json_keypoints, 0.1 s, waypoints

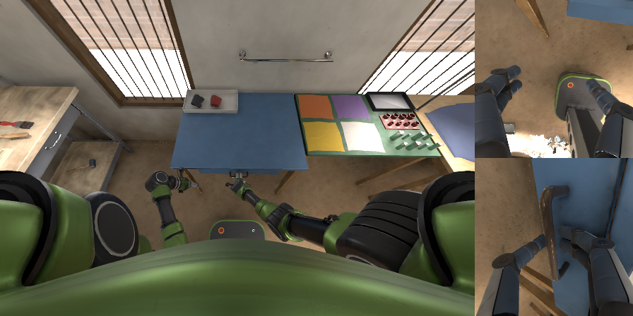R 484 -10 671, 82 -1 -57, 57 -1 82, 14, tips 0 -16 146, 12 14 147, -12 14 147. L 354 281 843, 21 6 -98, 3 -100 -6, 93, tips 0 56 146, 12 -54 146, -12 -54 147. Base. Head 0 63. Camera 95 1 1705, 45 0 -89, 0 -100 0
{"right": {"points": [385.7, -9.4, 740.2, 474.4, -10.3, 657.7, 493.6, -10.6, 685.2], "thumb": [0.0, -16.5, 145.6], "index": [11.5, 14.0, 146.5], "middle": [-11.5, 14.3, 146.5]}, "left": {"points": [329.0, 273.8, 959.9, 355.6, 224.9, 839.6, 351.9, 337.4, 845.9], "thumb": [0.0, 55.7, 145.6], "index": [11.5, -54.0, 146.5], "middle": [-11.5, -54.3, 146.9]}, "base": [0.0, 0.0, 0.000], "head": [0.001, 1.101]}

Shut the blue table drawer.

{"right": {"points": [375.9, -9.0, 744.6, 460.5, -10.2, 656.2, 487.5, -10.8, 694.6], "thumb": [0.0, -22.5, 145.6], "index": [11.5, 21.9, 146.5], "middle": [-11.5, 21.9, 146.5]}, "left": {"points": [329.4, 273.0, 960.0, 355.9, 224.0, 839.7, 352.2, 336.9, 846.0], "thumb": [0.0, 56.5, 145.9], "index": [11.5, -54.5, 146.5], "middle": [-11.5, -54.2, 147.2]}, "base": [-0.5, 0.4, 0.000], "head": [0.003, 1.100]}
